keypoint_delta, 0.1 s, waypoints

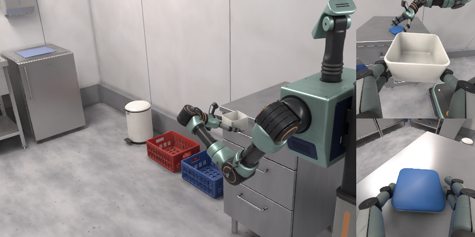R 463 789 1827, -74 61 28, 29 -9 95, 96, tips 0 -49 148, 12 67 147, -12 61 148. L 188 729 1546, 80 43 42, 46 0 -89, 84, tips 0 52 145, 12 -49 146, -12 -49 146. Camera 809, -2 40 92, 100 6 0

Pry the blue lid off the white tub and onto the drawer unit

R500501500499501493503499507t500496501i500504500m500503501 L500499500493502513507501487t500476498i500521498m500520499
